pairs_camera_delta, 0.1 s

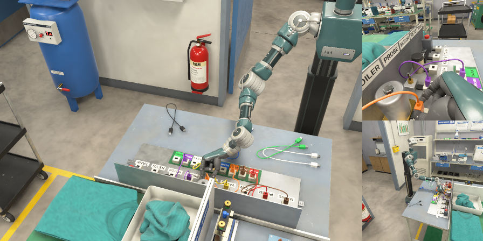R 109 238 1412, -20 98 6, -93 -20 30, 4, tips 15 33 124, 15 61 125, 7 45 63, -10 43 56, -22 42 51. Base. Camera 2003, -5 -73 -68

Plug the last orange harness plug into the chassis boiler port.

position x=+1 y=+3 z=+4 rotation rx=+0.1 ry=+0.1 rz=+0.0 grip=-4 thumb thumb_x=+2 thumb_y=+14 thumb_z=-5 index index_x=+2 index_y=-14 index_z=-5 middle middle_x=+0 middle_y=+0 middle_z=+0 ring ring_x=+0 ring_y=+0 ring_z=+0 little little_x=+0 little_y=+0 little_z=+0 | base forward=+0 left=+0 turn_left=+0.0
